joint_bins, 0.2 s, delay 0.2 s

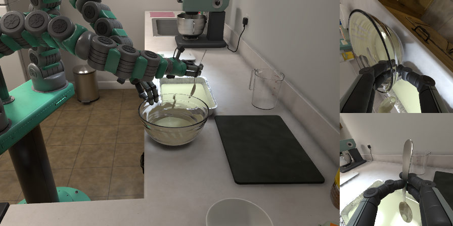R joints 32 12 -30 16 133 20 -5, 841 77 197, 56 79 -24, 78 -60 -14, 0, tips 0 8 133, 12 14 148, -12 15 148. L joints -20 8 -1 26 22 4 -33, 701 -60 96, 60 -29 -75, -59 47 -66, 1, tips 0 8 144, 12 -9 147, -12 -9 146. Camera 996 -954 597, -21 84 -51, 97 25 2

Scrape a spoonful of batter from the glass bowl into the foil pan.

128 128 128 128 128 128 128 0 128 128 128 128 128 128 128 128 128 128 128 128 128 128 128 128 0 128 128 128 128 128 128 128 128 128
